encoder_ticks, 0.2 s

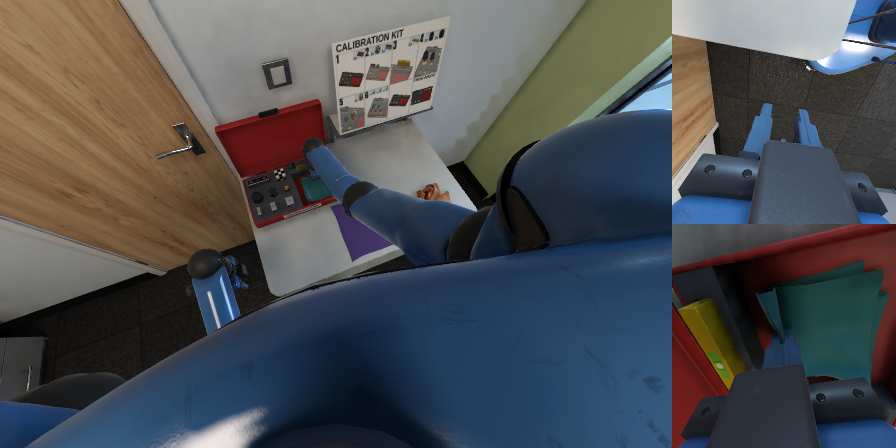R joints -6 37 39 -1 -65 96, 671 -160 30, 20 0 -98, -98 0 -20, 3. L joints -1 -17 123 0 -107 -90, 328 212 101, 0 0 -100, -100 2 0, 30. Torso joints 762. Base. Head -22 66. Camera 85 -22 864, 38 -15 -91, -37 -93 0
1982,2472,2491,2032,1313,3141,3,2037,1859,3451,2048,835,1024,30,762,0,0,2048,1798,2799

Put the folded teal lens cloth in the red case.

1982,2473,2491,2032,1314,3141,28,2037,1859,3452,2048,835,1024,30,762,0,0,2048,1798,2799
